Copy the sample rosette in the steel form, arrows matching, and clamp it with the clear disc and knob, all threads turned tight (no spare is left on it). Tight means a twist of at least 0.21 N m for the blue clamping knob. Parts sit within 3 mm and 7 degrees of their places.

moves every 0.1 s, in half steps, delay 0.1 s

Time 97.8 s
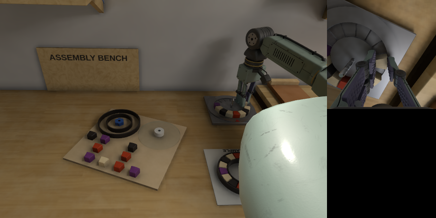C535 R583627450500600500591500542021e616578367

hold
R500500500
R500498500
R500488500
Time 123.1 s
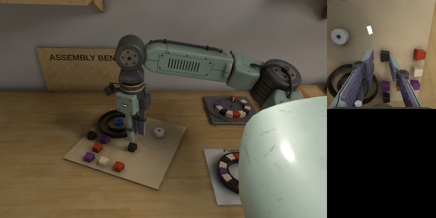C535 R481619386500600500463500407029e569573382

hold
hold
hold
R500500500
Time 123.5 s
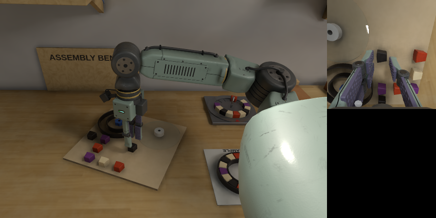C535 R480621385500600500464500407029e569574383

R500504500
R500508500
R500516500
R500526500
R500528500
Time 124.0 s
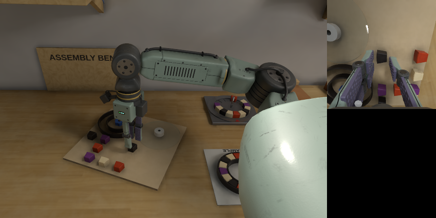C535 R480623385500600500464500407029e570575383

R500522500
R501512502
hold
hold
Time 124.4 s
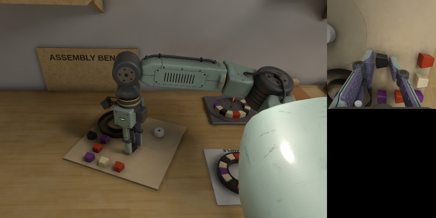C535 R480627385500600500464500407029e570578383

hold
R499500498500500500489
hold
R500500500
hold
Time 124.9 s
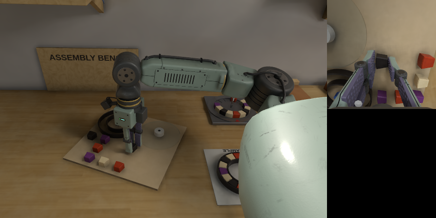C535 R480627385500600500464500407022e570578384

R500500500500500500495
hold
R500494500
R500480500e503484496
